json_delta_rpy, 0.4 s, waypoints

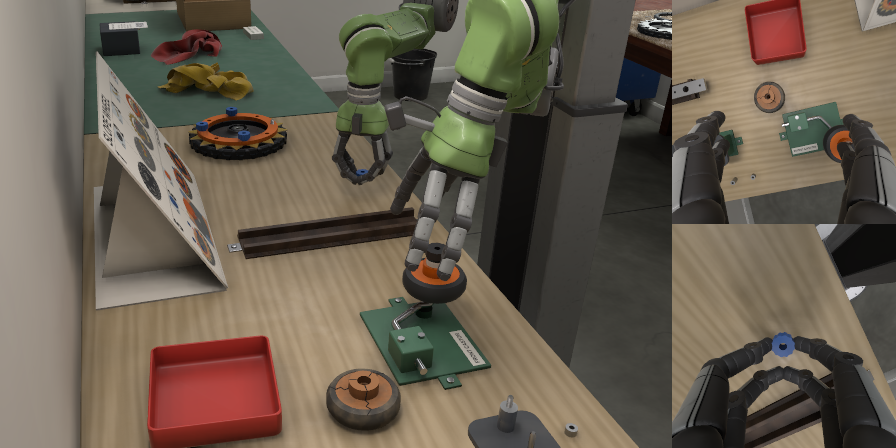R 296 22 866, 0 0 -100, -84 54 0, 19, tips 18 -18 146, 18 17 146, -18 4 142, -18 -7 142. L 399 528 1030, 32 -1 -95, -26 -96 -8, 126, tips 18 74 147, 18 -74 147, -18 -74 147, -18 74 147. Base. Camera 706 1192 1438, -26 -84 -48, -96 29 1

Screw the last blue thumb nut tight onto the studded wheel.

{"right": {"position": {"x": -0.4, "y": 0.0, "z": 5.4}, "rotation": {"roll": -0.1, "pitch": 0.1, "yaw": 0.0}, "grip": 0.03, "thumb": {"thumb_x": 0.4, "thumb_y": 17.5, "thumb_z": -7.4}, "index": {"index_x": 0.0, "index_y": -24.4, "index_z": -10.4}, "middle": {"middle_x": 0.0, "middle_y": -11.4, "middle_z": -5.4}, "ring": {"ring_x": 0.0, "ring_y": 12.5, "ring_z": -5.5}}, "left": {"position": {"x": 0.2, "y": 0.0, "z": 0.0}}, "base": {"forward": -0.2, "left": -0.2, "turn_left": 0.0}}
